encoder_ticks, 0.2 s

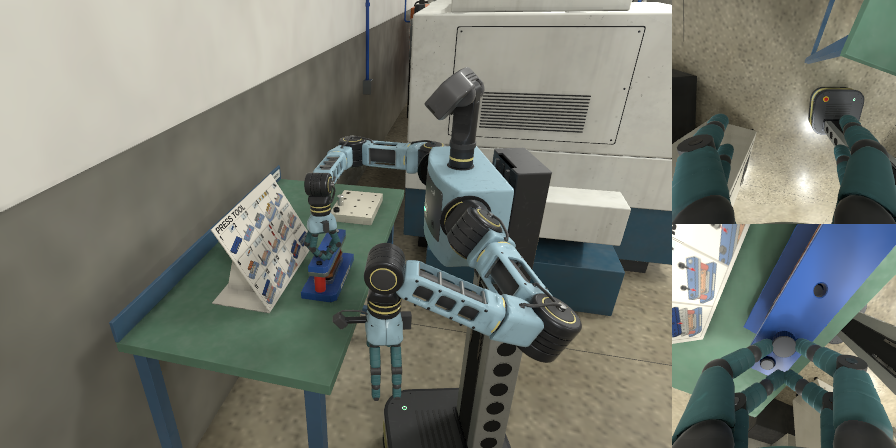R joints 88 33 -88 107 -88 87 56, 419 -53 1000, -3 9 -100, -95 -31 0, 20, tips 18 -18 130, 19 18 131, -19 6 127, -19 -5 127. L joints 122 110 -99 119 -89 113 -79, 299 482 1080, 0 0 -100, 0 -100 0, 112, tips 19 66 131, 19 -66 131, -19 -66 131, -19 66 131. Torso joints 733. Base. Camera 379 1137 1738, 0 -88 -47, -100 1 -3
3050,2422,1047,3271,1045,3034,2688,20,18,-18,130,19,18,131,-19,6,127,-19,-5,127,3432,3294,918,3404,1036,3334,1145,112,19,66,131,19,-66,131,-19,-66,131,-19,66,131,733,0,0,2048

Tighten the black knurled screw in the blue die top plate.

3054,2424,1044,3278,1008,3021,3121,5,19,-3,124,19,-6,120,-19,-5,121,-19,6,121,3432,3295,919,3404,1035,3334,1145,112,19,66,131,19,-66,131,-19,-66,131,-19,66,131,733,0,0,2048
